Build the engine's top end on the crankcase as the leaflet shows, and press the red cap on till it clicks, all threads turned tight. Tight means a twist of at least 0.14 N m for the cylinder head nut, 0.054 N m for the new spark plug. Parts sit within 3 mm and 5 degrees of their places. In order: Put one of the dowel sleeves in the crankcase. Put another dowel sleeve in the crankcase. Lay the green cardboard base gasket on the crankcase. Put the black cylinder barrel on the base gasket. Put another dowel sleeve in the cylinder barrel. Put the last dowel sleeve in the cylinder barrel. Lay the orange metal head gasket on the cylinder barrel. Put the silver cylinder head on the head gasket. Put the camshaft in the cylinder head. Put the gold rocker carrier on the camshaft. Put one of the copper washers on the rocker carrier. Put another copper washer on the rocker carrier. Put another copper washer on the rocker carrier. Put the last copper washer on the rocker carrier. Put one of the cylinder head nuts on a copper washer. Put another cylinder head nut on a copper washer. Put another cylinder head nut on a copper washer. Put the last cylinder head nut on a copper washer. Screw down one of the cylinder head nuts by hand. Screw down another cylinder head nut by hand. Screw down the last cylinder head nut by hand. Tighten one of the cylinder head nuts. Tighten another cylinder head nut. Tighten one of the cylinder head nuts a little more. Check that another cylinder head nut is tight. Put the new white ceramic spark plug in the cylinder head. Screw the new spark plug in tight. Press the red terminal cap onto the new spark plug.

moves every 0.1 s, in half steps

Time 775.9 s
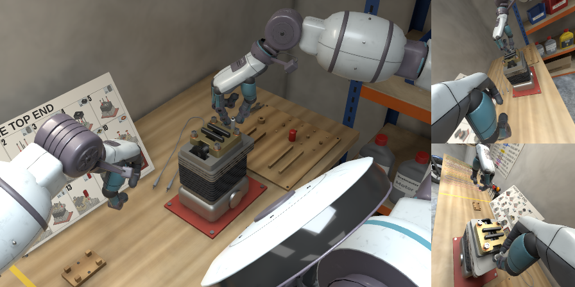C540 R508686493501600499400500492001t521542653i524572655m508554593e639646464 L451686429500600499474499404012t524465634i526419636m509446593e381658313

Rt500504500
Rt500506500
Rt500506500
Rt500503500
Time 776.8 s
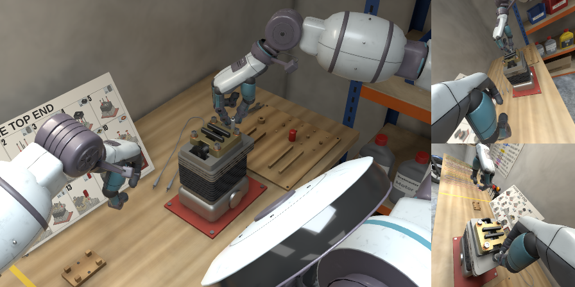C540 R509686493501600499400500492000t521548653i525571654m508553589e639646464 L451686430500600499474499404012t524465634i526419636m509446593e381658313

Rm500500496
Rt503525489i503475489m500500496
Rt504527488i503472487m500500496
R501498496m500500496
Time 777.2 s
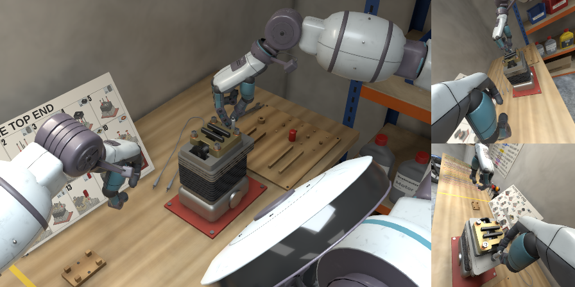C540 R508686494500600499400500492000t518560648i532568654m508554583e639646464 L451686430500600499474499404012t524465634i526419636m509446593e381658313

R505498495t506515494m500500496
R504498501500500500500m500501497
hold
Rt507488506i499506501m500500512
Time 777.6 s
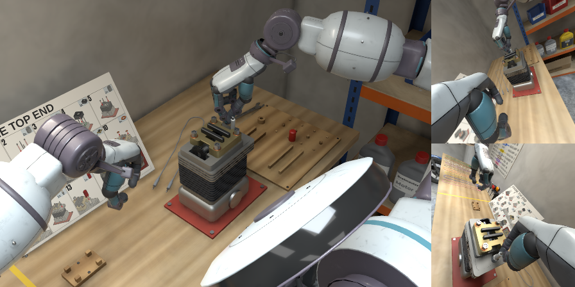C540 R508686494500600499400500492000t514561647i525567653m508555580e639646464 L451686429500600499474499404012t524465634i526419636m509446593e381658313

Rt507490506i499505502
R502500500t508499502i501493498m500500509
Rt507515494i504479492m500501498
R498500498t503499501i500502500m500500501
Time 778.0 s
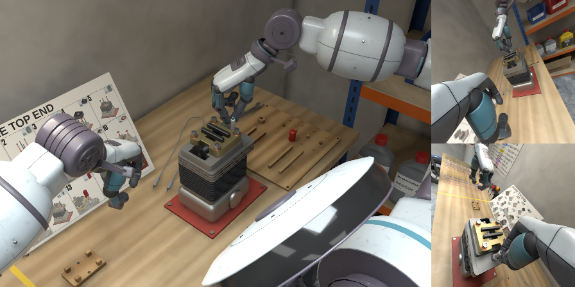C540 R508686494500600499400500492000t519555651i525568654m508554590e639646464 L452686430500600499474499404012t524465634i526419636m509446593e381658313

Rt504504499i501494498m500500501
Rt505514494i502483493m500500499
R502500498t507525488i505473488m500500496
R500500498i505475488
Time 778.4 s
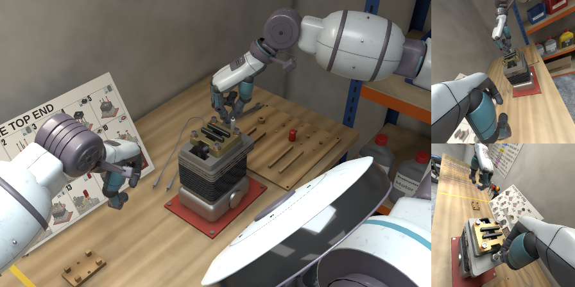C540 R508686494500600499400500492000t518557650i525567653m508555589e639645464 L451686430500600499474499404012t524465634i526419636m509446593e381658313

Rm500500496
Rt504493503i499506502m500500505
Rt505497502i500499500
Rt507509497i502488495m500500502
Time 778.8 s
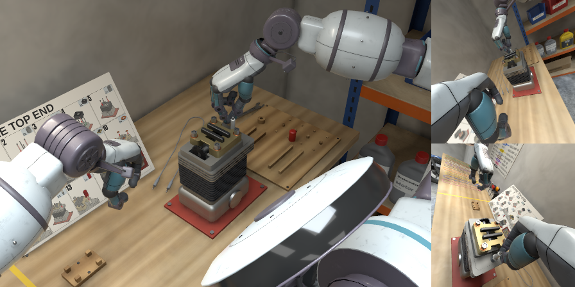C540 R508686494500600499400500492000t518555651i525568654m508554591e638645464 L451686430500600499474499404012t524465634i526419636m509446593e381658313

Rt507522490i505476489m500500496
R500500498t507525489i505474488
Rm500500496
Rm500500496
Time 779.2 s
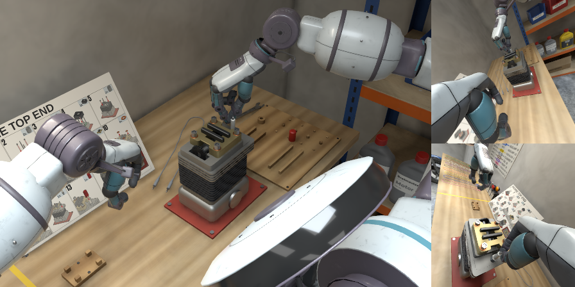C540 R507686494500600499400500492000t516557650i525566654m509554587e638645464 L451686430500600499474499404012t524465634i526419636m509446593e381658313

R502500500m500500496
Rm500500496
Rt509524489i505474487m500500496
Rm500500496
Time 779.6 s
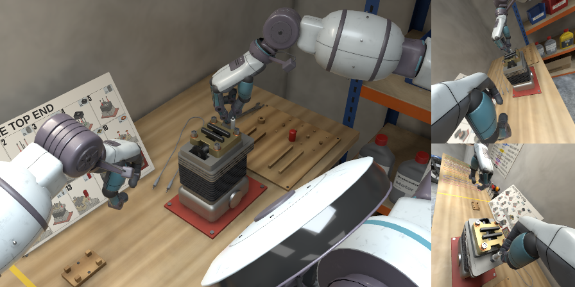C540 R508686494500600499400500492000t516557651i525567654m509554582e638645464 L451686430500600499474499404012t524465634i526419636m509446593e381658313

Rm500501497
R500500500500504500500
R500500500500506500500
R502500500500508500500
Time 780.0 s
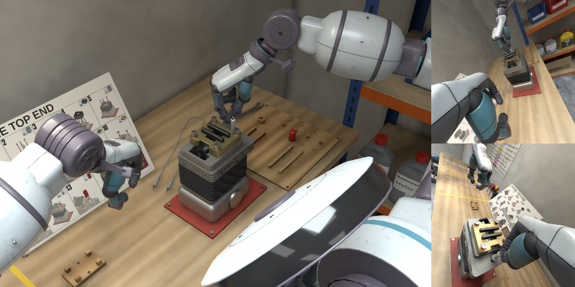C540 R507686494501600499400500495000t516557651i525567654m509555579e639645464 L451686430500600499474499404012t524465634i526419636m509446593e381658313

R502500500500508500500
R500500500500500500500
hold
hold
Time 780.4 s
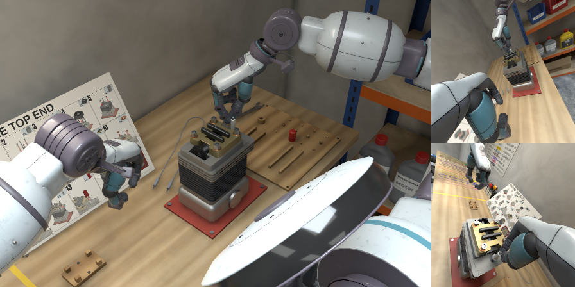C540 R507686494501600499400501496000t516557650i525567654m509555579e639645464 L451686430500600499474499404012t524465634i526419636m509446593e381658313

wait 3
Rt508519492i504478490m500500501
Rt507501498i501494496m500500502
Rt506482502i498510500m500499508
Rt505479503i497515502m500497511
Rt504480503i498514502m500499506
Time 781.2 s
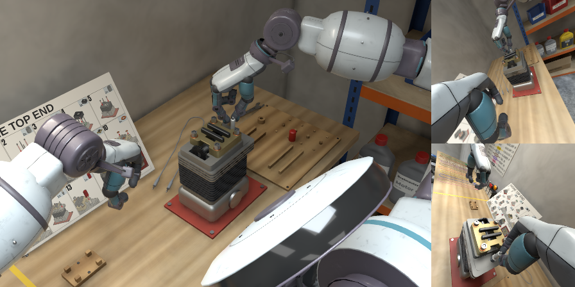C540 R508686494501600499400501496000t520544652i524574654m509554587e639645464 L451686430500600499474499404012t524465634i526419636m509446593e381658313

Rt502488501i499508501m500500503
Rt500496500i499506500m500500503
Ri499506501m500500503
Ri499507501m500500503
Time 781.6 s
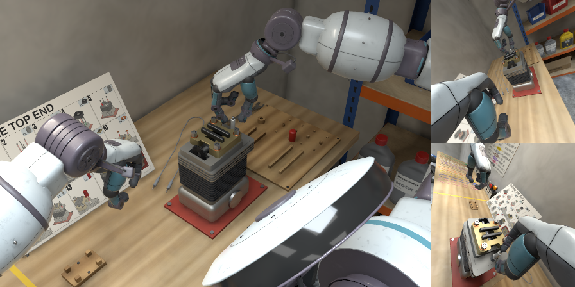C540 R508686494500600499400500496012t521534653i524578654m509553592e639646464 L452686430500600499474499404012t524465634i526419636m509446593e381658313

Rt500501500m500501502
Ri499508501m500501501
Ri498508501
Ri498509502
hold
Ri499509501
Ri499508501
hold
hold
Ri499509501
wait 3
R496504499500512498500
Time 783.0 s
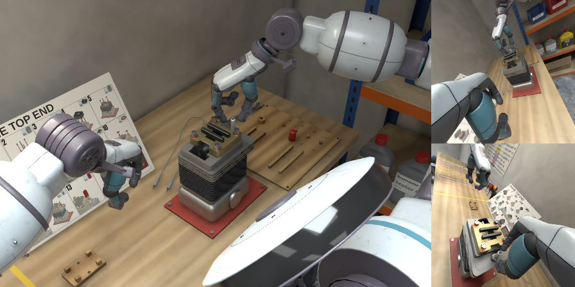C540 R508685494500600499400500496013t522534653i523581655m509554593e639646463 L452686430500600499474499404012t524465634i526419636m509446593e381658313

R496504499500524498500
R496504501500530498500i498509501
R496504501500530498500
R498504500502530498500
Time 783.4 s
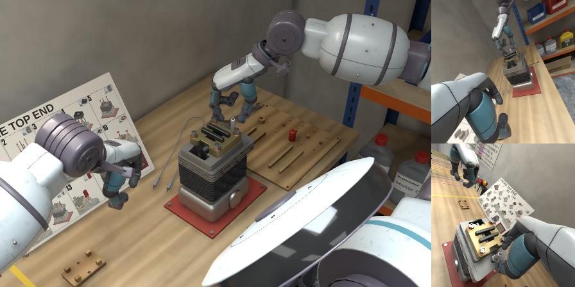C540 R508686494500600498401500515016t522534653i522588656m509554593e641646462 L452686429500600499474499404012t524465634i526419636m509446593e381658313

R500502498502530498500i500501500
R500498498502532500500i500499499
R502500500500532500500i501494499
R502500502500530500500i501494499
